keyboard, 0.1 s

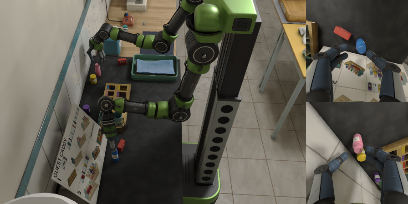R -334 1293 1516, -7 98 -16, 90 0 -44, 41, tips 0 -30 145, 12 29 147, -12 28 146. L -168 1291 881, 8 100 2, 12 1 -99, 43, tips 0 31 145, 12 -29 147, -12 -29 146. Base. Camera 1416, 2 74 67, 100 -2 0

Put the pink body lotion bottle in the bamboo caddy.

R> x1 L> s3 q1
